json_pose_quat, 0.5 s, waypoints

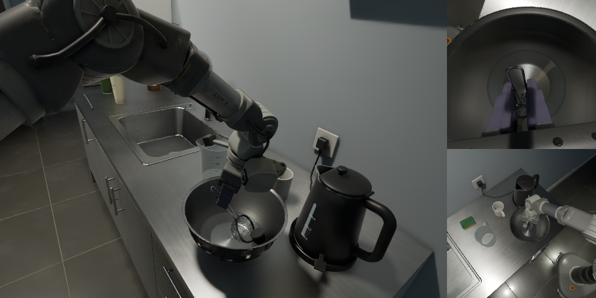R 581 -228 136, 4 23 -97, 98 -18 0, 17. Camera 82 -282 566, 86 11 -49, 17 -98 6
{"arm": {"position": [0.581, -0.228, 0.136], "rotation": [0.074, -0.762, -0.637, -0.090], "gripper": 0.017}}

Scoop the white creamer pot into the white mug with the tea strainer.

{"arm": {"position": [0.582, -0.222, 0.128], "rotation": [-0.102, -0.757, -0.634, 0.120], "gripper": 0.000}}
